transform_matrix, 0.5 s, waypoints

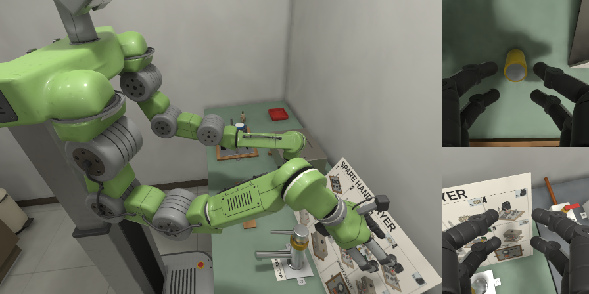R 625 -372 319, 68 -15 -71, -21 -98 0, 36, tips 19 -26 147, 18 26 147, -18 26 146, -18 -26 147. L 598 69 47, 0 0 -100, -5 -100 0, 38, tips 19 27 147, 18 -27 146, -18 -27 147, -18 27 147. Base. Camera 313 -630 807, 2 82 -58, 99 -8 -8
right matrix: 0.698 -0.208 0.685 0.625 -0.147 -0.978 -0.147 -0.372 0.700 0.001 -0.714 0.319; gripper: 0.036; thumb: 0.019 -0.026 0.147; index: 0.018 0.026 0.147; middle: -0.018 0.026 0.146; ring: -0.018 -0.026 0.147
left matrix: 0.999 -0.048 -0.002 0.598 -0.048 -0.999 0.003 0.069 -0.002 -0.003 -1.000 0.047; gripper: 0.038; thumb: 0.019 0.027 0.147; index: 0.018 -0.027 0.146; middle: -0.018 -0.027 0.147; ring: -0.018 0.027 0.147
base: 0.000 0.000 0.000

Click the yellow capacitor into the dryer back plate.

right matrix: 0.699 -0.208 0.685 0.624 -0.147 -0.978 -0.147 -0.372 0.700 0.002 -0.714 0.319; middle: -0.018 0.027 0.146; ring: -0.018 -0.027 0.147
left matrix: 0.999 -0.049 -0.002 0.598 -0.049 -0.999 0.004 0.070 -0.002 -0.004 -1.000 0.047; gripper: 0.022; thumb: 0.019 0.017 0.147; index: 0.018 -0.020 0.146; middle: -0.018 -0.017 0.147; ring: -0.018 0.018 0.147
